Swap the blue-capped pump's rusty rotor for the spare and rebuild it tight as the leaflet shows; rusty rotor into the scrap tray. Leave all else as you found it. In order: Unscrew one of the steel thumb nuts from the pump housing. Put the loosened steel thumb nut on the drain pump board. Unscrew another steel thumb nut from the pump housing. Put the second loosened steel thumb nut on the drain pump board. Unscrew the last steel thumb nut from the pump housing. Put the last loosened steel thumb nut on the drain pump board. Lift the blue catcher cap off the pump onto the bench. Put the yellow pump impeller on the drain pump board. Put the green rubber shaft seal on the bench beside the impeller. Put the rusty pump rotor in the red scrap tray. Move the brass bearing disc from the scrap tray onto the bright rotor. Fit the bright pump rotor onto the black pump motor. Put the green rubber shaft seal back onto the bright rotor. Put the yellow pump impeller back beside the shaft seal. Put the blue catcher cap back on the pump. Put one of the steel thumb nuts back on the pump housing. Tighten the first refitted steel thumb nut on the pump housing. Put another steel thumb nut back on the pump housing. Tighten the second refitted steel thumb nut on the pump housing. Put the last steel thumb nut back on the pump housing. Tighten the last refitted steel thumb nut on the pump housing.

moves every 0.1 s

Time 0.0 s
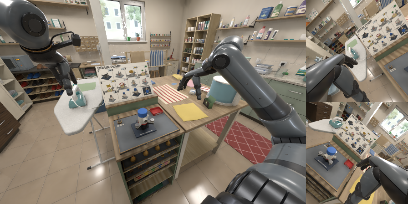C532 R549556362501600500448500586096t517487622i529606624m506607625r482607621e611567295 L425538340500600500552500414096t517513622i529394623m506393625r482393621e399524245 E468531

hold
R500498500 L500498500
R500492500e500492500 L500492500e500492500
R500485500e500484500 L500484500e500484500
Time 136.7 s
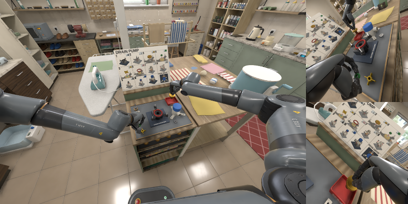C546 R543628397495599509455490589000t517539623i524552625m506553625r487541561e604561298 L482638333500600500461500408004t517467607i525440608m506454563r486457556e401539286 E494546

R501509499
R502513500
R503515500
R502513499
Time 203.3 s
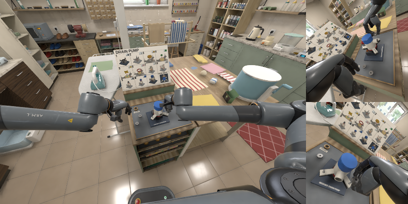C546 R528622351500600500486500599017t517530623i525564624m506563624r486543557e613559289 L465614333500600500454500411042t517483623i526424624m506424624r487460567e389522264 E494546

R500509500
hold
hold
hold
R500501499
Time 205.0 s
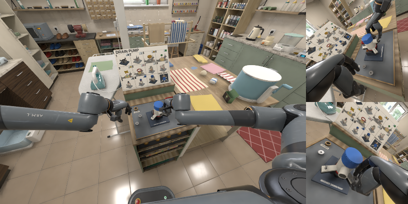C546 R528628351500600500486500599017t517530623i525564624m506563624r486543557e612563289 L465614333500600500454500411042t517483623i526424624m506424624r487460567e389522264 E494546

R500502500500513500500
R499500500500525500500e486512512
R499501500500531500500t502510497m500497499
R500501500500532500500t502511497i500494499
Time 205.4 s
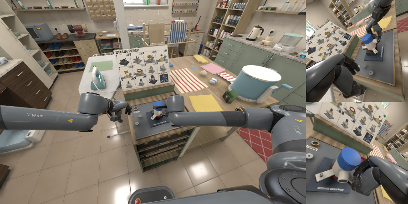C546 R527629351500600500517500599016t517531623i525564624m506563623r486543557e607568293 L465614333500600500454500411042t517483623i526424624m506424624r487460567e389522265 E494546

R500500500500533500500t502512497m500496499e476515516
R500500500500530499500i499493499
R500501500499519499500
hold
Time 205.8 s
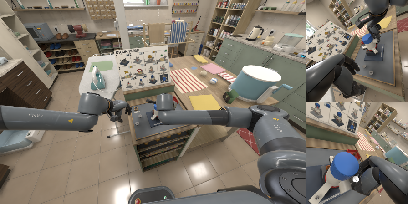C546 R528629351500600500555500584016t517531623i525564625m506563624r486543557e599574298 L465614333500600500454500411042t517483623i526424624m506424624r487460567e389522265 E494546

R500500499500501500500
hold
R500501500t502509497i500494498m500497499
Rt502507498m500498499
Rt501506498i500496498
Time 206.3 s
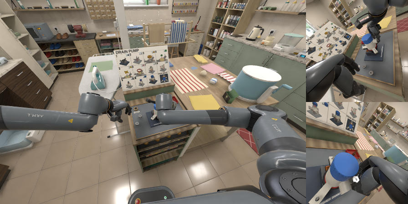C546 R527629351500600500556500583017t517531623i525564624m506563624r486543557e599574298 L465614333500600500454500411042t517483623i526424624m506424624r487460567e389522265 E494546

Rt500502500i500499500m500499500
Rt500500501i500501500m500501500
Rt500499500
Rt500499500i500502500m500502500
Rt500498499i500502500m500503500
Rt500494499i501506500m500506500r500499501
Rt500495500i500504500r500499505
Rm500503501
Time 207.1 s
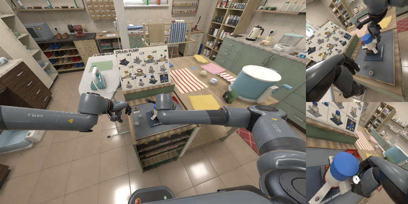C546 R527630351500600500555500583028t517525623i526570625m506570624r487542558e599574298 L465614333500600500454500411042t517483623i526424624m506424624r487460567e389522265 E494546

Rr500499505
R503500499500498500500i500499500r500499505
R513500495500484500500
R523500493500471500500r500499504
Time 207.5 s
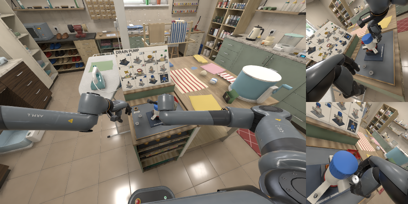C546 R530630350500600500547500588030t516524624i526570625m506570625r487541565e603572295 L465614333500600500454500411042t517483623i526424624m506424624r487460567e389522264 E494546

R518499504500478500500
R505499516e504492499
R490500514e492499509
R481500504
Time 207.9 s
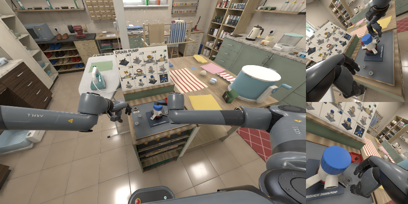C546 R532629354500600500529500596030t516524624i526570625m506570625r487540567e607568293 L465614333500600500454500411042t517483623i526424624m506424624r487460567e388522265 E494546

R479500502
R479499503t505502500
R484499493
R491500480t504505500
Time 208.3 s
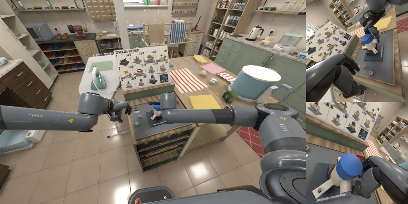C546 R524629353500600500529500596031t517523624i526570625m506570625r487540567e602571297 L465614333500600500454500411042t517483623i526424624m506424624r487460567e389522265 E494546

R503501482t501502500
R514500491
R518501493t499499500m500493498
R518500491500500500500m500493498e515491489
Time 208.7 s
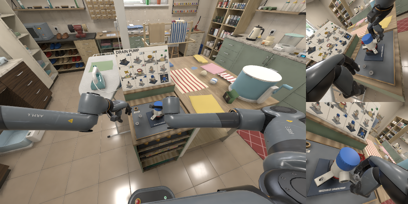C546 R528629348500600500529500596032t518524624i526574625m506572625r487540567e606570293 L465614333500600500454500411042t517483623i526424624m506424624r487460567e389522264 E494546

R514501487
R509501488i499492499m500500501
R506500510i499491499m500501501
R504500531i499491498
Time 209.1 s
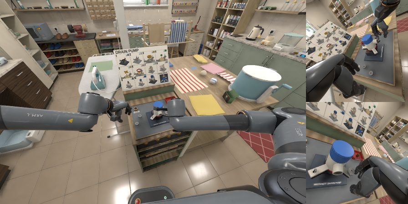C546 R532629347500600500529500596030t517524624i526570625m506569625r487540567e609568291 L465614333500600500454500411042t517483623i526424624m506424624r487460567e389522265 E494546

R495499526i500497499
R486500509i500501500
R480499503i500503501
R479499503t503503500e484504513
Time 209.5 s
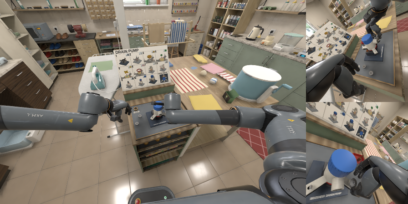C546 R528629354500600500529500596033t514519624i525568624m506570625r487540567e604570295 L465614333500600500454500411042t517483623i526424624m506424624r487460567e389522264 E494546

R483499493t504505499
R491500481t503506499i500501500
R504501482t501502500
R514500490m500499499
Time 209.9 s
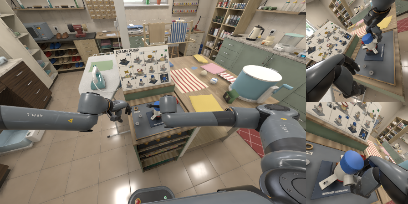C546 R525629349500600501529499596031t518525623i526570625m506575626r487540567e604570295 L465614333500600500454500411042t517483623i526424624m506424624r487460567e389522264 E494546

R518501493t499499500m500494498
R517501492t499499500m500494498
R513501487i500495499
R508500488i499493499m500500501
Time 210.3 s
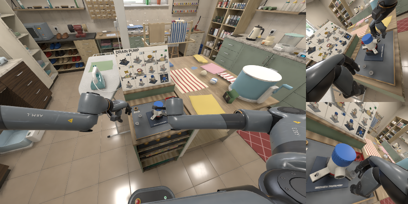C546 R531629346500600501529499596032t517524623i526576625m506569624r487540567e609568291 L465614333500600500454500411042t517483623i526424624m506424624r487460567e389522264 E494546

R507500509i499491498m500501500
R505500531i499490498m500501500e495494507
R496499526i500496500
R485500509i500501501
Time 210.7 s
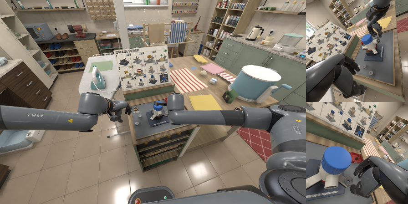C546 R532629354500600500529500596028t516523624i525567624m506570624r487540567e607567293 L465614333500600500454500411042t517483623i526424624m506424624r487460567e389522265 E494546

R480500503i500503501
R480499503
R483499493t505505500
R490500481t504506499
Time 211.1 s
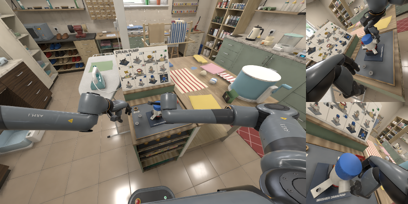C546 R524629353500600500529500596031t516522624i526570625m506570624r487540567e602570297 L465614333500600500454500411042t517483623i526424624m506424624r487460567e389522265 E494546

R503501483t501502500
R514500491
R519500492t499499500m500494499
R518500491m500494499
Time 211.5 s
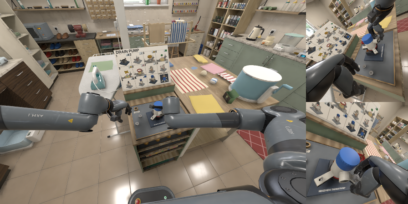C546 R528629348500600501529499596032t517524624i526574625m506571625r487540567e606570293 L465614333500600500454500411042t517483623i526424624m506424624r487460567e389522264 E494546

R513501488e512492491
R509501486i499493499m500501500
R507500498i499492499m500501500
R507500511i499491498
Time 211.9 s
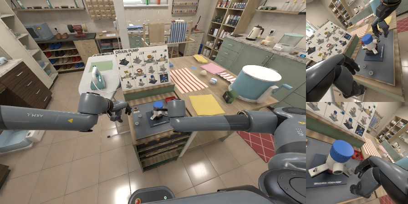C546 R533629345500600500529500596030t517524623i526571625m506570624r487540567e610567290 L465614333500600500454500411042t517483623i526424624m506424624r487460567e389522264 E494546

R505499512i500496499
R503500506i500501500
Ri500503501
hold
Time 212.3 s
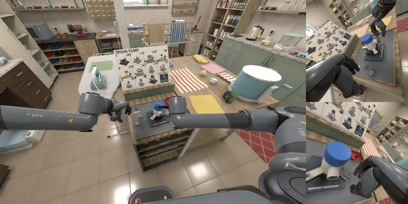C546 R534629348500600500529500596029t517524623i525569624m506570624r487540567e610567290 L465614333500600500454500411042t517483623i526424624m506424624r487460567e389522264 E494546

hold
hold
R499501510
R498501519
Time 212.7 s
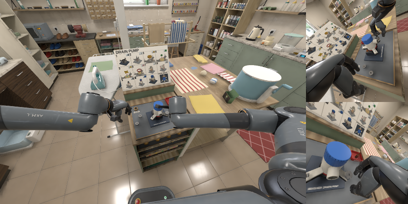C546 R534629350500600500529500596029t517524623i526570625m506570624r487540567e610567291 L465614333500600500454500411042t517483623i526424624m506424624r487460567e389522265 E494546

R491500513
R484500502
R480499501
R479499503
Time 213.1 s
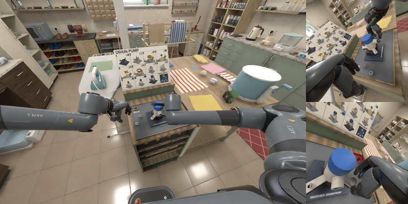C546 R529630353500600500529500596032t514521623i526570625m506570624r487540567e605570295 L465614333500600500454500411042t517483623i526424624m506424624r487460567e389522265 E494546

R483499493t503503500e490502508
R491500481t502504500
R503500483t501501500
R514501490
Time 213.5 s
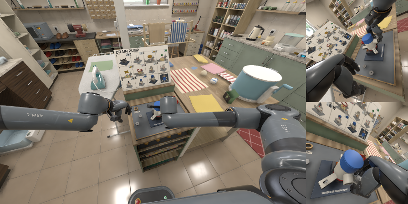C546 R525629349500600501529499596032t517524624i526570625m506576626r487540567e604570295 L465614333500600500454500411042t517483623i526424624m506424624r487460567e389522264 E494546

R518501492m500493499
R518501490t499500500m500493499
R513501487i499494499m500498500
R508500488i499491499
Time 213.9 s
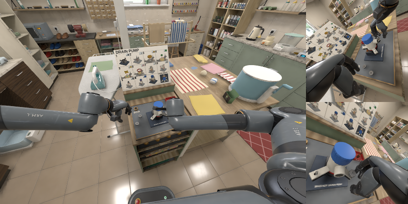C546 R531629345500600501529499596032t517524623i526576626m506568624r487540567e609568290 L465614333500600500454500411042t517483623i526424624m506424624r487460567e389522264 E494546

R506500510i499490498m500501500
R504500532m500501500
R495500527i500498499m500501500e490498511
R486500509i500502501
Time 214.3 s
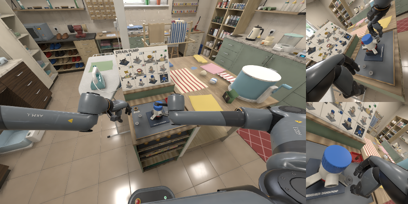C546 R533630353500600500529500596028t516524624i525567624m506570625r487540567e608568292 L465614333500600500454500411042t517483623i526424624m506424624r487460567e389522264 E494546

R481499502i500503501
R480499502t503502500i500503501
R483499492
R490500481t504504500
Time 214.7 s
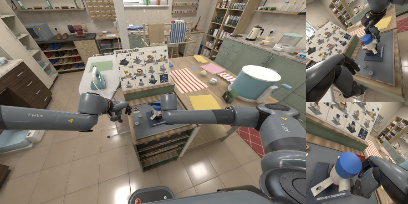C546 R525629352500600500529500596030t516523624i526570625m506570625r487540567e602570297 L465614333500600500454500411042t517483623i526424624m506424624r487460567e389522265 E494546

R503501483t501501500
R514500490
R519501492t499500500m500493498
R518501491m500493498
